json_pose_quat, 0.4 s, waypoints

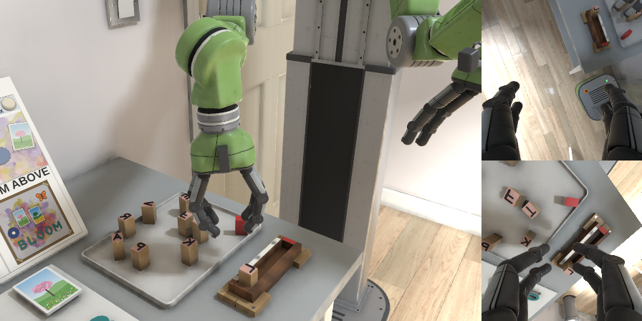R 513 38 91, 4 13 -99, -58 81 9, 34, tips 18 -25 147, 18 25 147, -18 25 147, -18 -25 147. L 364 323 209, 26 -14 -96, -47 -88 0, 126, tips 18 74 147, 18 -74 147, -18 -74 147, -18 74 147. Camera 1004 335 485, -78 -44 -45, -50 87 0
{"right": {"position": [0.513, 0.038, 0.091], "rotation": [0.037, -0.300, 0.951, 0.058], "gripper": 0.034, "thumb": [0.018, -0.025, 0.147], "index": [0.018, 0.025, 0.147], "middle": [-0.018, 0.025, 0.147], "ring": [-0.018, -0.025, 0.147]}, "left": {"position": [0.364, 0.323, 0.209], "rotation": [0.035, 0.959, -0.240, 0.144], "gripper": 0.126, "thumb": [0.018, 0.074, 0.147], "index": [0.018, -0.074, 0.147], "middle": [-0.018, -0.074, 0.147], "ring": [-0.018, 0.074, 0.147]}}

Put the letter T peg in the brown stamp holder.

{"right": {"position": [0.489, -0.010, 0.084], "rotation": [0.089, -0.543, 0.831, 0.077], "thumb": [0.018, -0.026, 0.147], "ring": [-0.018, -0.026, 0.147]}}
